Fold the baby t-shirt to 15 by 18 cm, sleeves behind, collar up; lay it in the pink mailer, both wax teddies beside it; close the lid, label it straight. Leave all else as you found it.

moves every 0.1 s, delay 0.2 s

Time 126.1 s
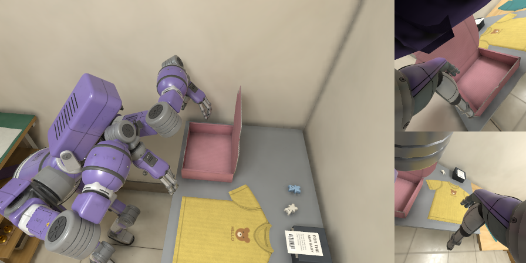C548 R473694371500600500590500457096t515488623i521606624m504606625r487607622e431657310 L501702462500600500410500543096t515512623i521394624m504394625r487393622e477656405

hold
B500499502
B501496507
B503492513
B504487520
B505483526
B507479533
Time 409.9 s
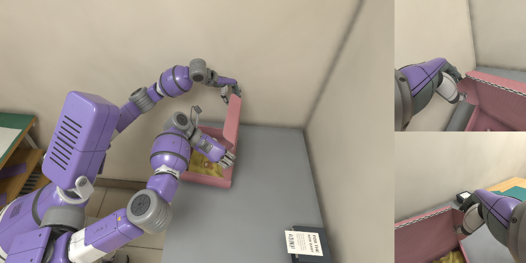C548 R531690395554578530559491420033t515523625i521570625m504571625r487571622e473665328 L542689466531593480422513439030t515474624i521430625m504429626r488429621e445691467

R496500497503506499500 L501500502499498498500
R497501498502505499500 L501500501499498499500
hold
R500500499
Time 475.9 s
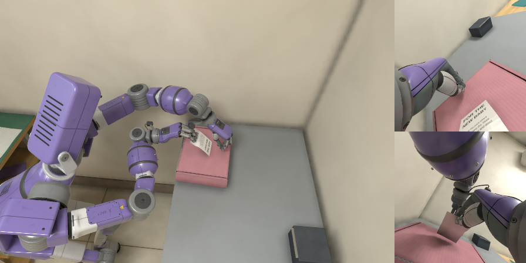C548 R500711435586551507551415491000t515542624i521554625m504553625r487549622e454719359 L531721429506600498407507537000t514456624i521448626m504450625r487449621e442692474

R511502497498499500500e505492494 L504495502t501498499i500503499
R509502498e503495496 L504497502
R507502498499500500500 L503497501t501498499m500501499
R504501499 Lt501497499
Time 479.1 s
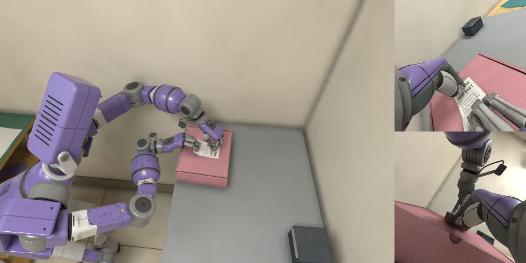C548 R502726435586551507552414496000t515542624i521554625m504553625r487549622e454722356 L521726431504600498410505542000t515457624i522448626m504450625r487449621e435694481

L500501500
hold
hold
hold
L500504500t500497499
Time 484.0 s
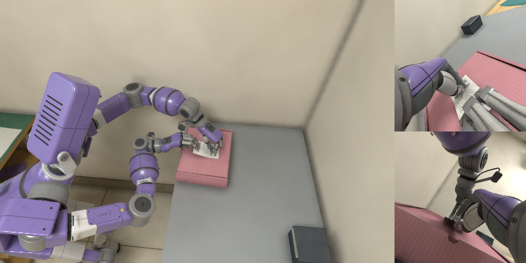C548 R500725435586551507551414496016t515532624i521563625m504562625r487564622e454723357 L521729431505600497410506542000t514456624i521448626m504450625r487449621e435696482

R498499501e497509500
R498500501e497506500 Lt502494498
R498499501e499502500 Li500505498
hold
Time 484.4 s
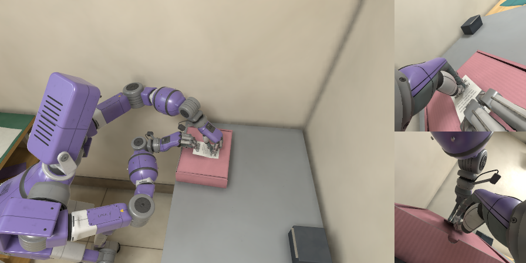C548 R499725435586551507552414496017t515531624i521563625m504562625r487564622e453725357 L521729431505600497410506542000t514456624i521448626m504450625r487449621e435696482

R500501500
Lt501493498i499506498
hold
hold
Lt502494498
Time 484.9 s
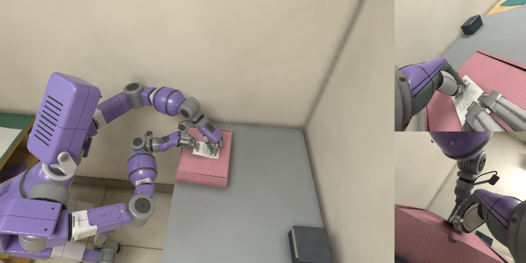C548 R498724435586551507551414496017t515531624i521563625m504562625r487564622e453725357 L521729431505600497410506542000t514456624i521448626m504450625r487449621e435696482

Lt502495498i500505498
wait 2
R499500500t500499500i500501500m500501500 Lt501493498i499506498
R496499500t500498500i500502500m500503500r500502500 L500507500
R493497500
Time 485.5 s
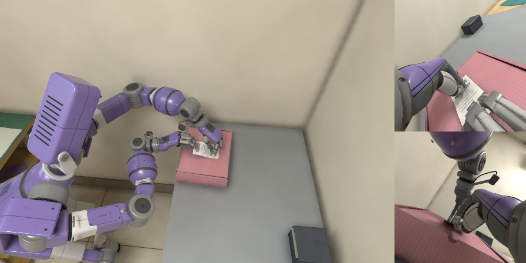C548 R498724435586551507551414496017t515531624i521563625m504562625r487564622e453725357 L521729431505600497410506542000t514456624i522448626m504450625r487449621e435696482

R492495499t500497500i500503500m500503500r500503500 Lt502494498
R491494496499499502500t500497500i500503500m500503500r500503500 L500506500i499505498
R491493493499497503500t500497500 L500504500
R490492488499497504500t500496500i500504500m500504500r500504500 L500501500
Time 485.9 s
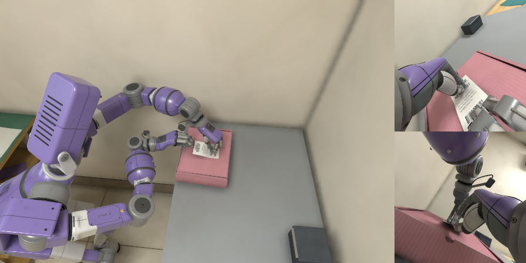C548 R495723435585551507552414496023t515528624i521565625m504566625r487566622e453725358 L521729431505600497410506542000t514456624i521448626m504450625r487449621e435696482

R490492483498497505500i500502500m500502500r500502500 L500498501i500506498
R492491480498497505500t500495500i500505500m500505500r500505500e508496481 L500494501
R494491479498497504500t500497500i500502500m500502500r500502500e508495479 L500492500
R496490479498496505500t500495500i500505500m500505500r500505500e507495479 L500493500500498500500t501497498i499504498m500500499r500499500
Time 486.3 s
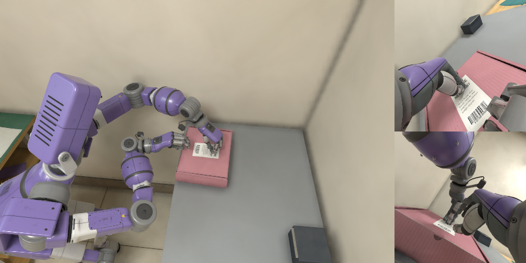C548 R490719429581557510557418501030t515524624i521569625m504569625r487570622e455725352 L521729431504600497410505543000t514456624i521448626m504450625r487449621e435696481

R498491480498496506500t500498500i500502500m500502500r500502500e508491478 L499494500500496500500t501501500i499501499m500498500r500498500
R500491480498496505500t500494500i499506500m500506500r500506500e508490477 L498494501500494500500t501507500i500493500m500493500r500493500
R500491479498496505500t500498500i499502500m500502500r500502500e506493477 L497495502500494500500t501504501i500497500m500496501r500496500
R500491478498496506500t500494500i500506500m500506500r500506500 L496496502500494500500t501507501i500494500m500494501r500494500
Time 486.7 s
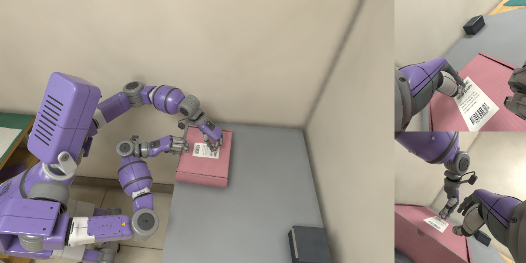C548 R488715420576563513563423507039t515520624i522573625m504574625r487574622e459722343 L520725431505600498408505539000t514457624i521448626m504449625r487448621e435694481

R501491479498496506500t501498500i500502500m500502500r500502500 L496495502500494500500t500504501i500498500r500497500
R501490479498496505500t501493500i500507500m500506500r500507500 L495496502500494500500t500505500i500496500m500496500r500496500
R501490479498496505500t500498500i500502500m500501500r500502500 L495498502500494500500t500502500i500499500m500499500r500499500
R502490480498496505500t500493500i500506500m501506500r500506500 L495500502501494501500t500504500i500496500m500496500r500496500
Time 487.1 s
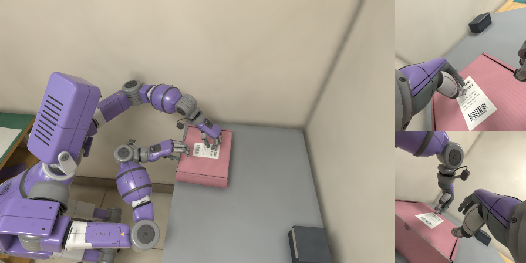C548 R488712411570570516568428513048t515515624i521578625m503579625r487579622e461720333 L519723432505600498405505530007t515464625i521442626m504442626r487442621e434693482

R503489481498497505500t500498500i500501500m501502500r500501500e502492480 L496500502501494501500t500502500i500498500m500498500r500498500
R503489482498497505500t500493500i500507500m500507500r500507500e502491481 L496500502500494500500t500505500i500495500m500495500r500495500
R504489483499497505500t500499500i500502500m500502500r500502500e500493482 L496500502500494500500t500501500i500499500m500499500r500499500
R505489483499496505500t500493500i500507500m500507500r500507500 L496500502500494500500t500505500i500495500m500495500r500495500
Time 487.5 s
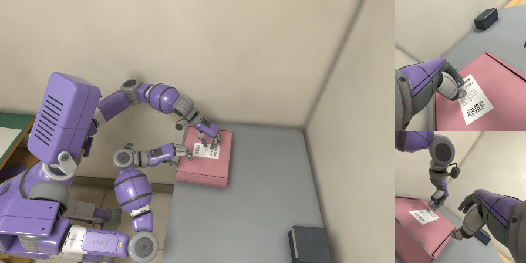C548 R489707402564575517573434519058t515510624i521583625m504583625r487584622e461718324 L517723433504600499402504522014t515467625i521439626m504439626r487438621e433692483

R505488483498496505500t500498500i500502500m500502500r500502500 L496500502500495500500t500501500i500499500m500499500r500499500
R505489483498497505500t500493500i500507500m500507500r500507499 L495502502500495500500t500506500i500494500m500494500r500494500
R506488484498497505500t500498500i500502500m500502500r500502499 L495502502500494500500t500501500i500499500m500499500r500499500
R507488484498496505500t500493500i500507500m500507500r501507500 L495501502500494501500t500506500i500494500m500494500r500494500
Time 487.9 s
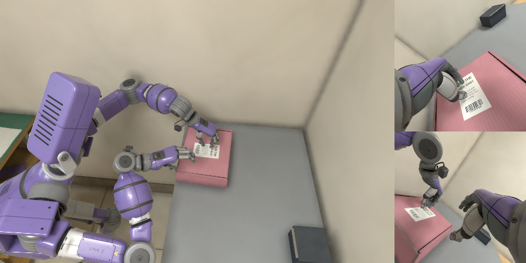C548 R491703395557580519576440525069t515505624i521589625m504589625r487589622e461715316 L515723434505600499401505513021t515471625i521435626m504435626r487435621e432692484

R508488485499496504500t500497500i500502500m500502500r501502500 L495501502501494501500t500501500i500499500m500499500r500499500
R508489486499497504500t500493500i500506500m500506500r500506500 L496502502501495500500t500506500i500495500m500495500r500495500
R506491489499498504500t500497500i500502500m500503500r500502500 L497502502500495500500t500501500i500499500m500499500r500499500
R505493492499498503500t500496500i500504500m500505500r500504500 L497502502t501504500i500496500m500496500r500496500
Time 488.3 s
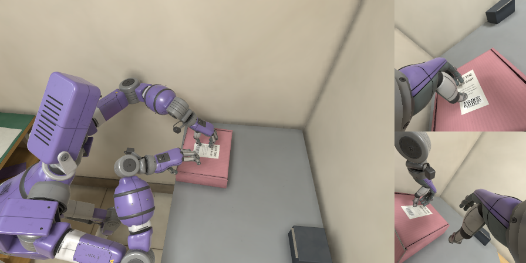C548 R494698389550584520578446530081t515499624i521595626m504594626r488595622e461712310 L513724434504600500400504504029t515475625i521431626m504431626r487430621e431692485

R504495494499498502500 L498501501500498500500
R502497497r500502500
hold
R500500500 Lt500501500
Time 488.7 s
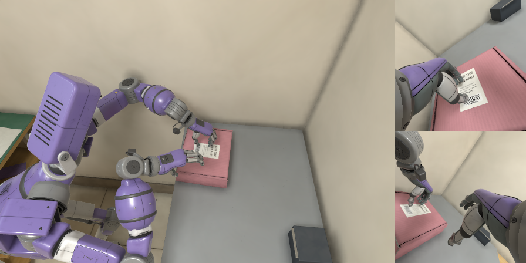C548 R495695385546587520580450534090t515495624i521599626m504599626r488599622e460710307 L512724435504600500400504500037t515479625i521427626m504427626r487427621e430692485

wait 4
R499500500
hold
hold
hold
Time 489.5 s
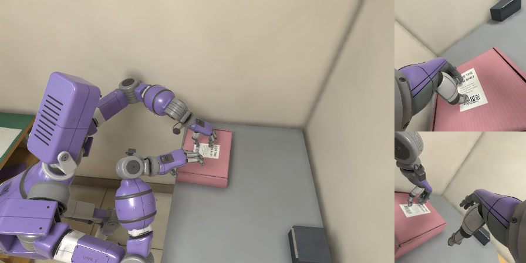C548 R495695385546587520580450534090t515494624i521599626m504599626r488600622e460710307 L512724435504600500400504500038t515480625i521427626m504427626r487426621e430692485

L499504500500499500500
L499510500
L500515500
L500516500
L500513500
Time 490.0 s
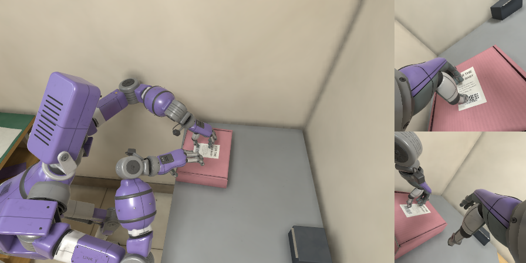C548 R495695385546586520580450534090t515494624i521599626m504599626r488600622e460710307 L511727435504600500400504499038t515480625i521427626m504427626r487426621e430693485

L499511500
hold
L501509501
L501508501
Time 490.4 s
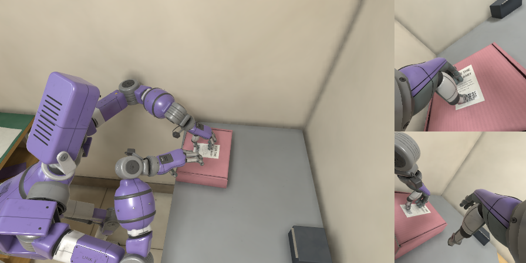C548 R495695385546586520580450534090t515494624i521599626m504599626r488600622e460710307 L511729435505600500400505499037t515479624i521427626m504427626r487426621e430695486

L500507501
R501500500 L500506500
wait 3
L500507501500500500500
L501507501500499502500
L501507501500499503500
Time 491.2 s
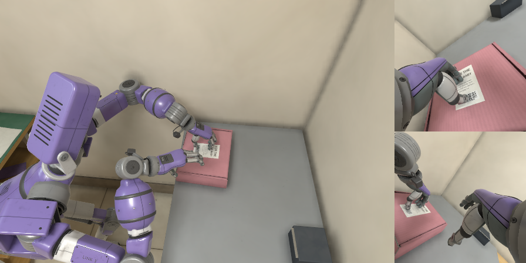C548 R495695385546586520580450533090t515494624i521599626m504599626r488600622e460710307 L511729435504600500400504499038t515479624i521427626m504427626r487426621e430695485

L501507500500500503500
L500508500500500503500
hold
hold
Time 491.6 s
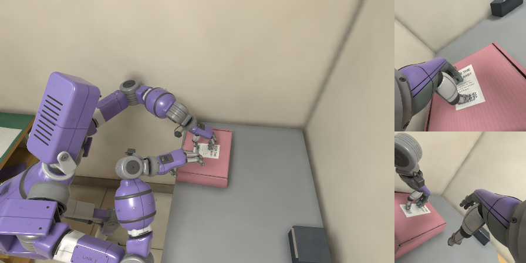C548 R495695385546586520580450533090t515494624i521599626m504599626r488600622e460710307 L512729435501600500400501498037t515480625i521428625m504428625r487426621e431694485

L499507500i499498500m501498500
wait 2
Li500498501
L500507501
Li500498501
L500505501
L500502501i500497501m499499501
L500500500m499500501
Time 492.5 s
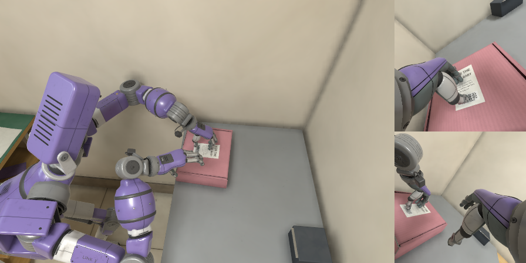C548 R495695385546586520580450533090t515494624i521599626m504599626r488600622e460710307 L512729435501600499400501498038t515480625i521428625m505426625r487426621e431694485

L499498498m500501500
L499497494m500501500
L498497490
L498499489500500499500i500501500
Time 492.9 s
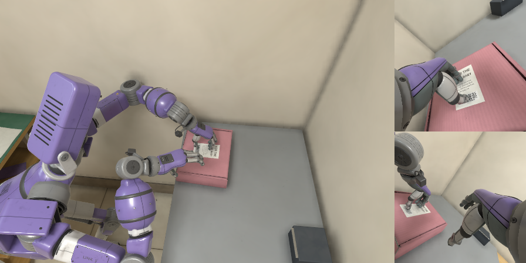C548 R495695385546587520580450534090t515494624i521599626m504599626r488600622e460710307 L511729434500600500400500498039t515480625i521425626m504426626r487426621e431694484

L497501489
L498503492
L499504495
L500505498
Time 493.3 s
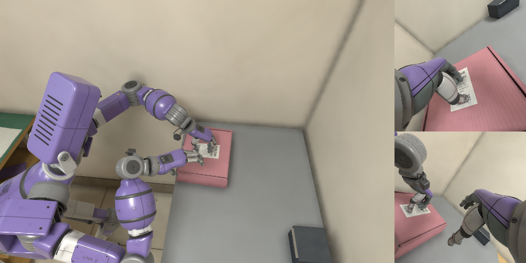C548 R495695385546586520580450534090t515494624i521599626m504599626r488600622e460710307 L511729430501600500400501498039t515480625i521426626m504427626r487426621e433694483

L500506500
L499507500i501501500
L499508500
Li501500500
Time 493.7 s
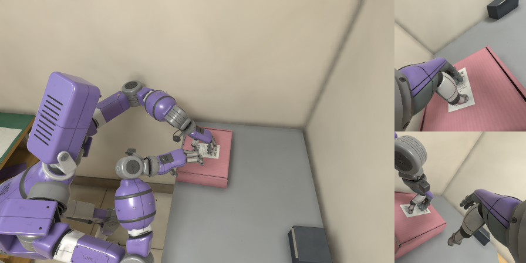C548 R495695385546586520580450534090t515494624i521599626m504599626r488600622e460710307 L511729429502600499400502498038t515480625i520427626m504427626r487426621e433694483

hold
Li501500500
hold
Li501500500
Lt500499500
hold
L499506500
L500503500i500501500
L501500499
L503498499
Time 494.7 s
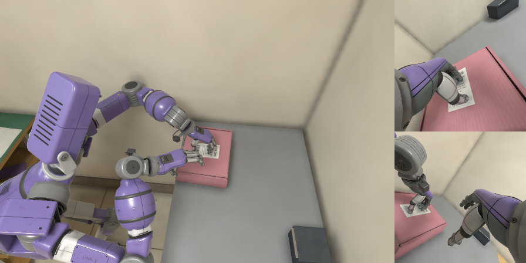C548 R495695385546586520580450533090t515494624i521599626m504599626r488600622e460710307 L511729429502600500400502498038t515480625i521426625m504427625r487426621e433695483

L506497498m500499500
L511497497
L513499497i500499500
L513501497
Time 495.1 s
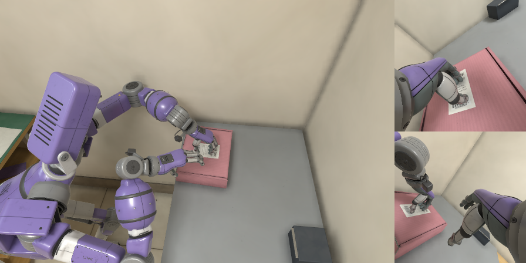C548 R495695385546586520580450533090t515494624i521599626m504599626r488600622e460710307 L512728428500600500400500498037t515479625i521427625m504426625r487426621e435694482

L510503498m500501500
L505504499
L502505500
L501506500
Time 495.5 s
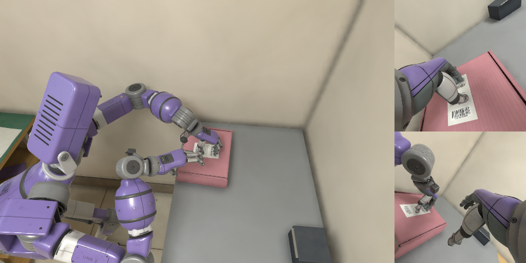C548 R495695385546586520580450533090t515494624i521599626m504599626r488600622e460710307 L517729427500600500400500498038t515479625i521427625m504426625r487426621e438694478

L500507500m500499500
L500508501
Lt500501500
hold
Li500498501m500498501
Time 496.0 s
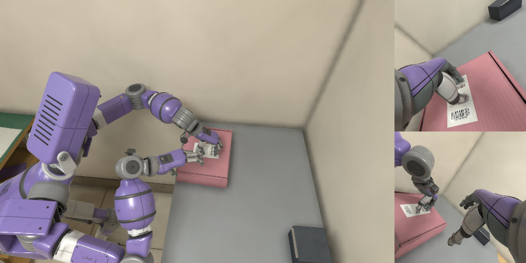C548 R495695385546586520580450534090t515494624i521599626m504599626r488600622e460710307 L518729427501600499400501498037t515479625i521428625m504427625r487426621e438695478

L499508500
Li500497501
hold
Li500497501
L500507501i500496501
L500504501
L499501502
L499499506e497495503
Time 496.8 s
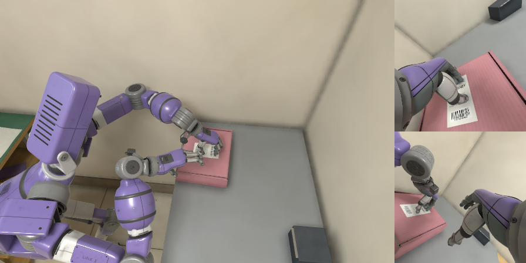C548 R495695385546586520580450533090t515494624i521599626m504599626r488600622e460710307 L518729427502600499400502498037t515480624i521428625m504427625r487426621e438695478

L498498512m500499500
L496498519m500501500
L495498522i500501500
L496501522i500502499
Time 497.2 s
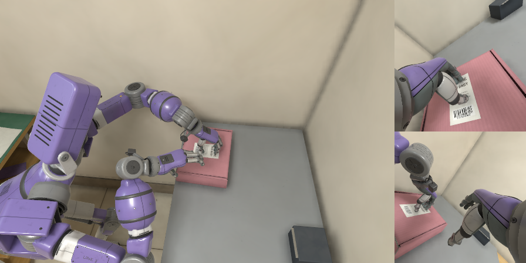C548 R495695385546586520580450533090t515494624i521599626m504599626r488600622e460710307 L517729430500600500400500498040t515480625i521424626m504426626r487426621e437694480

L497503517
L498504509
L499504503
L500506500
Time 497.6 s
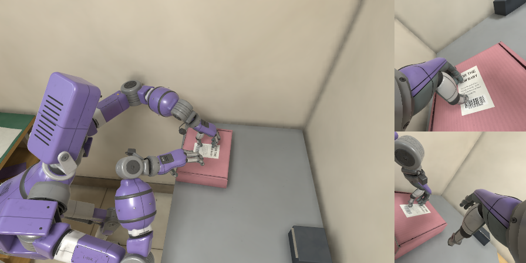C548 R495695385546586520580450534090t515494624i521599626m504599626r488600622e460710307 L515729438500600500400500498039t515480625i521426625m504427626r487426621e432695484

L500507500
Lm500499500
L499508500t500499500
hold
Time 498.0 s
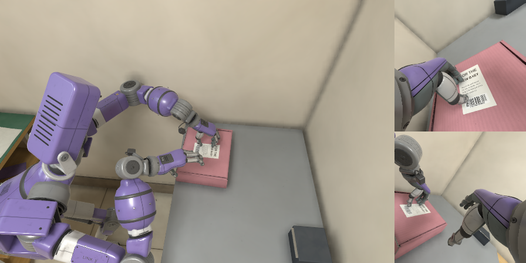C548 R495695385546586520580450534090t515494624i521599626m504599626r488600622e460710307 L515729439502600499400501498038t515480625i521427625m504427625r487426621e431695485

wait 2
L500505501i500500501
L500502501t500501500i500499501m500498501r500498500
L500497500t500502500
L501492500t500503500i500497500m500498500r500498500
L502487500500501500500t500503500i500497500m500498500r500498500
L502485500500501499500t500502500i500498500r500499500
